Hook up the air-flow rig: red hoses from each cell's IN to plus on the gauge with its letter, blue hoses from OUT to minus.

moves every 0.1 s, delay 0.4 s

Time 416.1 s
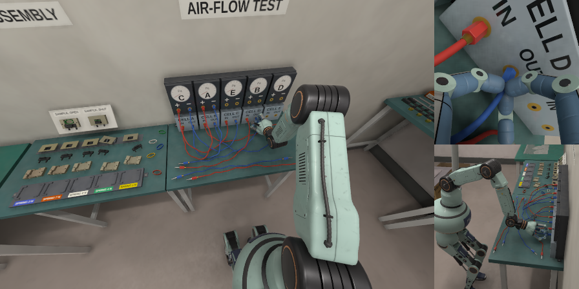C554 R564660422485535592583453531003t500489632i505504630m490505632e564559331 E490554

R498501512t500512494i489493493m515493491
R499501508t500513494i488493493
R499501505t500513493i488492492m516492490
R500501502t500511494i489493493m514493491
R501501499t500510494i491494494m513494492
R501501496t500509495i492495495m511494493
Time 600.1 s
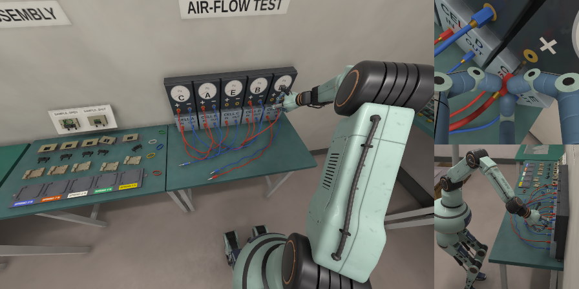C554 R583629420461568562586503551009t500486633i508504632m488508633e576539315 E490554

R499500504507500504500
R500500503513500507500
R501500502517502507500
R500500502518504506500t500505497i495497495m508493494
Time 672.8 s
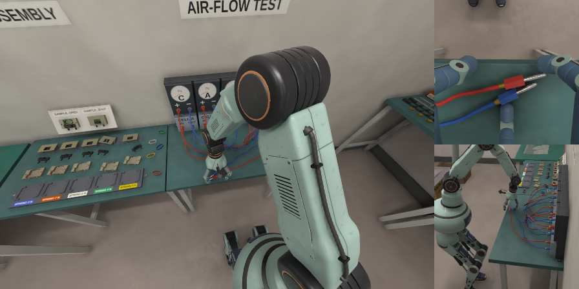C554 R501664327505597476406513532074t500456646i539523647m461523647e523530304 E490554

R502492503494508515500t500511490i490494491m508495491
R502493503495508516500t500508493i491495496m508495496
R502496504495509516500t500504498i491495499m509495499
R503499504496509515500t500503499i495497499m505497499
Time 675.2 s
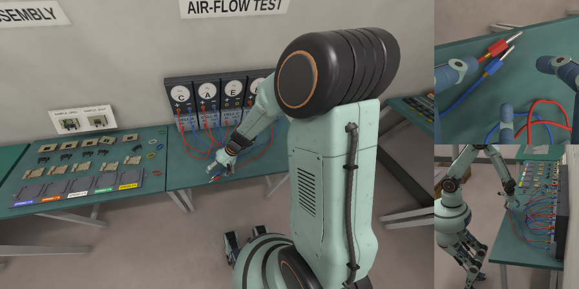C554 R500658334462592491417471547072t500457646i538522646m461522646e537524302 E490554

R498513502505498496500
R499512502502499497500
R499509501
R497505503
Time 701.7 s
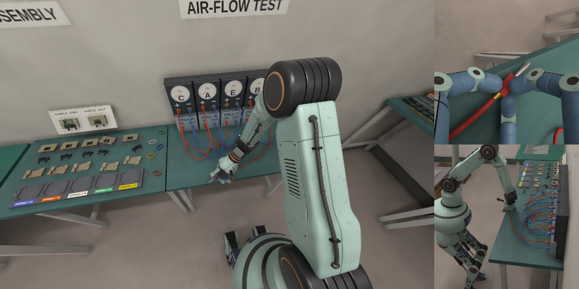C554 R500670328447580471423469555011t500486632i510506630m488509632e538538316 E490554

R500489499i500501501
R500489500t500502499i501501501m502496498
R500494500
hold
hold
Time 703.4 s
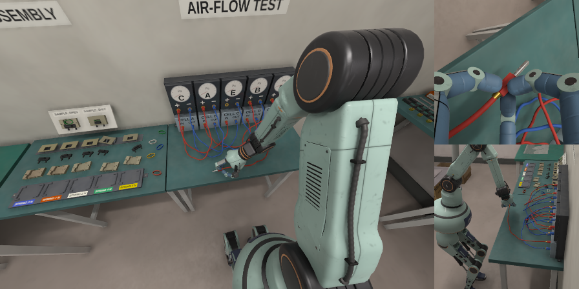C554 R505655334440580497445461574010t500486632i508505630m488509632e545524303 E490554

R503488515506518498500
R503488515506518498500
R503489516505519498500
R504489517504519498500
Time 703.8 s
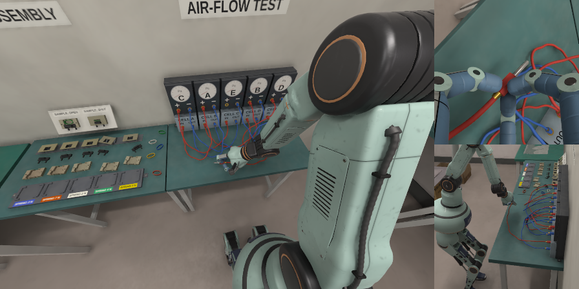C554 R508650340442579519466455582010t500486632i508505630m488509632e546519296 E490554

R504489517502519498500
R504488518502519499500
R503489519501519500500m507493493
R504490519500519500500
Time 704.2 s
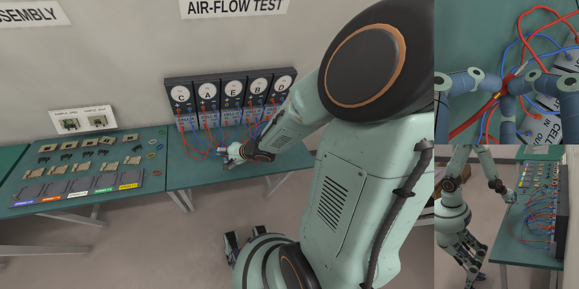C554 R509644347452578540487449585010t500486632i508505630m488509632e544515290 E490554

R504490519499519501500
R504490519498519503500
R504491519498519504500
R505492519497518505500
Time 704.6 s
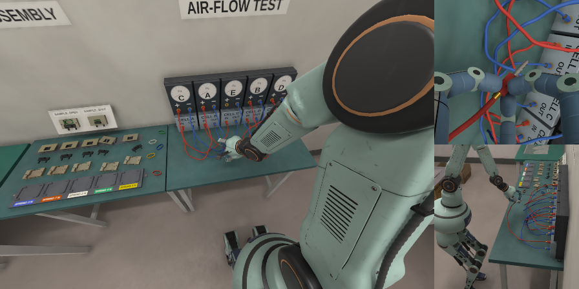C554 R511640355466578553511447584010t500486632i508505630m488509632e542513285 E490554

R505492520497518506500
R505492521497517507500
R505492522497517508500t500506496i501500501m507492492
R506492523497516509500
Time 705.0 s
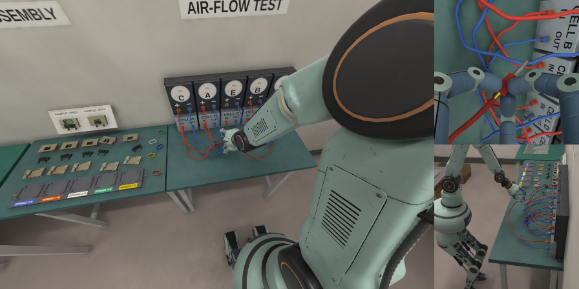C554 R513636363479578559535450579010t500486632i508505630m488509632e541512284 E490554

R507492527498516510500
R507492531499515510500
R506493540502511507500
R506494547505506503500
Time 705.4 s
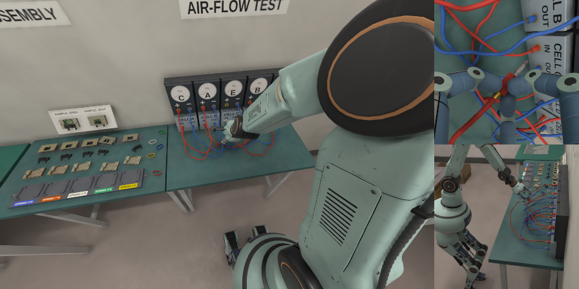C554 R514632372485579559559459570010t500486632i508505630m488509632e541513285 E490554

R502499545505503501500m508492492
R498503540504502500500t500507495i499499501m508491491
R496504531503501500500i498499500m509491490
R496504522502501500500t500508495i497498500m510490490
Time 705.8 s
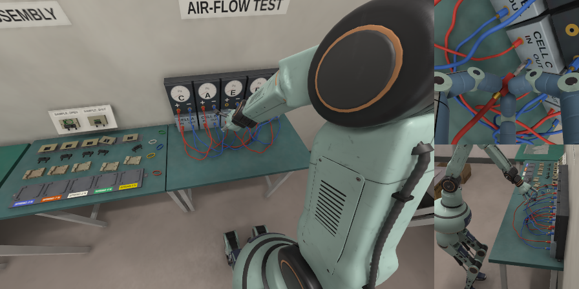C554 R517628386486578561577470556010t500486632i509505631m488509632e541516291 E490554

R497502511502500500500t500506495i499499500m508491491
R498500504t500505496i500500501m506493493
hold
Rm507492493
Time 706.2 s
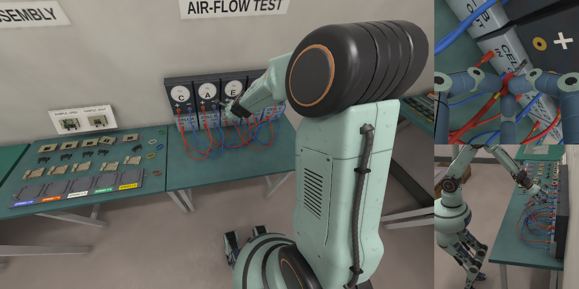C554 R517629403488574566579468552010t500486632i509505631m489509632e540523301 E490554

hold
hold
R498500503499502502500
R497500507499504504500
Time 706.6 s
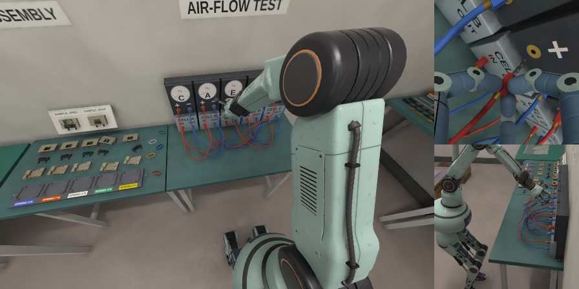C554 R517630406488573567579467551010t500486632i509505631m488509632e539524303 E490554

R497501509499505505500
R498501508499505504500
R499500507
R499499506
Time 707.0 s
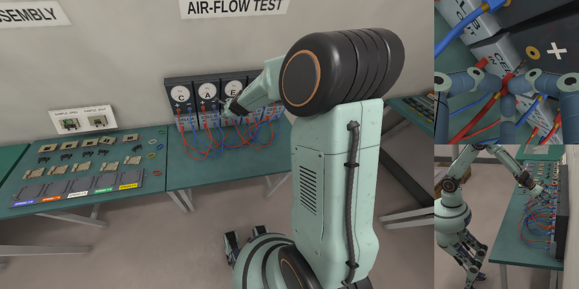C554 R516630407487573567581469550010t500486632i509505631m488509632e539525303 E490554

R499499505500500500500
R499500505500500499500
R499500504502501494500
R499500503505501489500
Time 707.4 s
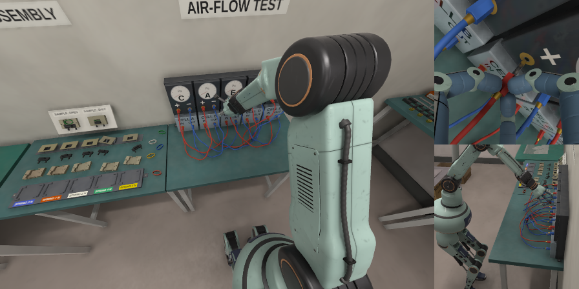C554 R515630410487573567585473546010t500486632i509505631m488509632e538526305 E490554

R499501501507501487500
R498500501509500487500
R499499502511499489500
R499500502512498491500t500505498i496498496m507493494
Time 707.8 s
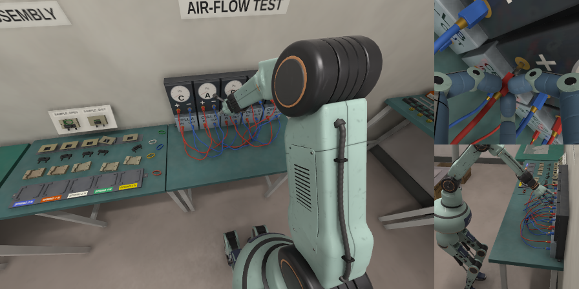C554 R515630412491571569584467544010t500486632i509505631m488509632e537528306 E490554

R499500502513497493500t500503499i498499498m504495496
R498500502513496494500i498499498
R498500502513495496500t500505498i499500499m505494495
R499500503512495497500t500506497i498499498m507494494
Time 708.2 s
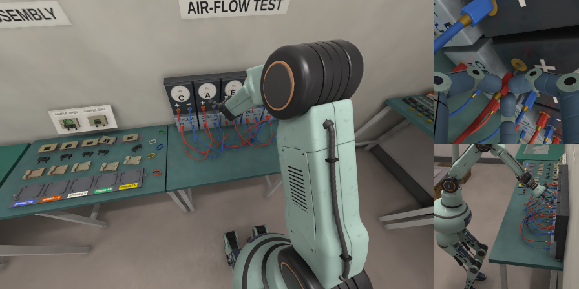C554 R515630413503562579576447539010t500485632i509505632m488509632e533529306 E490554

R500500503508497499500m508494494
R500500504t500507496i497498498m509493493
Rt500508495i497498498m510492492
hold
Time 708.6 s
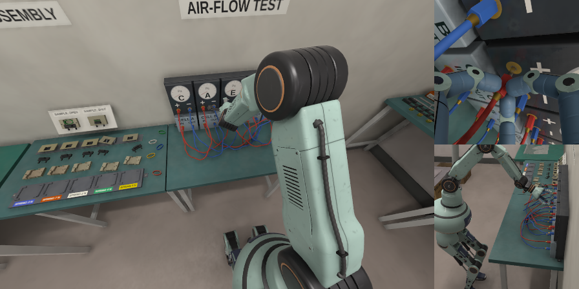C554 R515630414502546589569435532009t500485632i507504629m487508632e532531309 E490554

hold
Rt500511493i494496495m514490488
R500500504t500513491i492495493m516488486
R499500505i491495493m517488485
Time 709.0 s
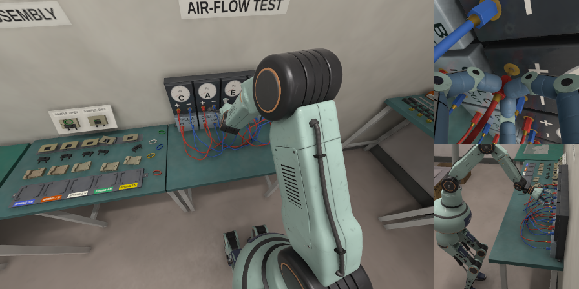C554 R514630414501542591568433530008t500485632i505503628m488509632e531533310 E490554

R499500507i492495493
R499499508m517489485
R499499509i493496495
Ri494497497
hold
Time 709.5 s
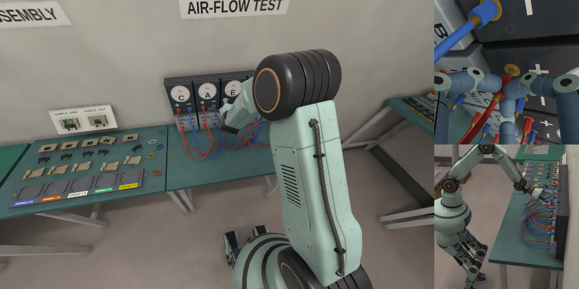C554 R514630415501542591568433530007t500485632i504503627m487508632e531533310 E490554

Ri495497498m518488484
R500500503
R500500500
hold
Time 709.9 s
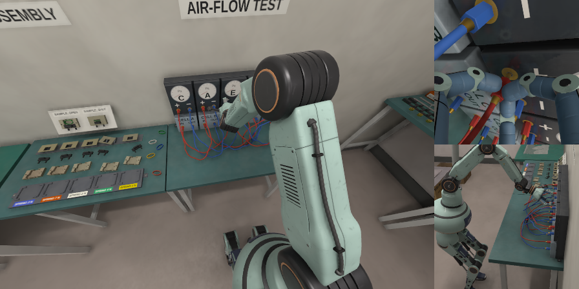C554 R514630416501542591568433530006t500486632i503502625m487508632e531534311 E490554

Rt499514489i496497498m518488483
hold
hold
Ri496497499
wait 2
Rt499513490i497498500
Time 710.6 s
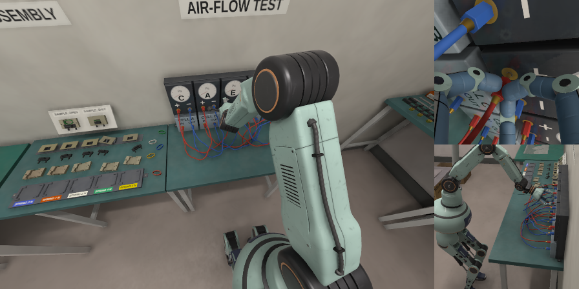C554 R514630416501542591568433530006t500486632i503502625m487509632e531534311 E490554

R500500501t500507495i498499500m509494493
R500500502t500499500i499500500m500500501
R501501502502499500500t500497500i502501500m498501500
R501501500504497500500t500495500i504502501m496502500
R502502496504497500500t500495500i505503501m495503500
R503502493504497501500t500497500m496502500
R504502490504496501500i506503502m499500500
R504502488503496501500i507504504
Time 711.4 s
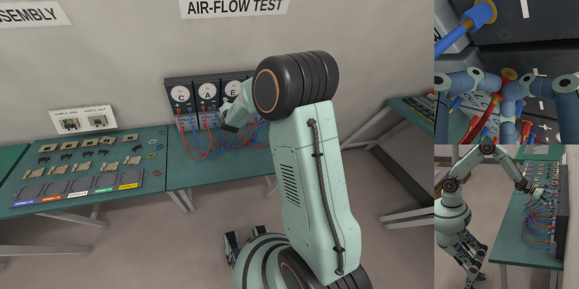C554 R514629417500541591568433530007t500485632i503502625m487509633e531534311 E490554

R502500492502498501500i508504505
R500500497m500499500
Ri504502503
Rt500506500i498499502m504497500
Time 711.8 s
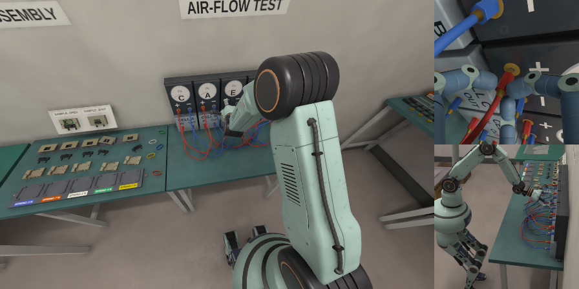C554 R515630414495535594567431529017t500480632i508505627m483511633e533535312 E490554

hold
Ri496498500
Rt500504500i496497500m504497500
Rt500504500i496497500m504497500
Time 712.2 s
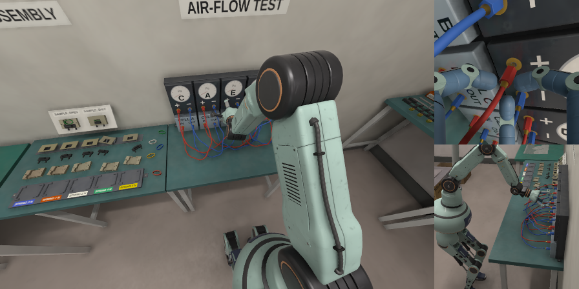C554 R516630412494533594567431529022t500480632i515509631m483510632e533534312 E490554

Rt500504500i496497500m504497500
Rt500504500i495498500m505498500
Rt500504500i495498500m505497500
Rt500505500i495498500
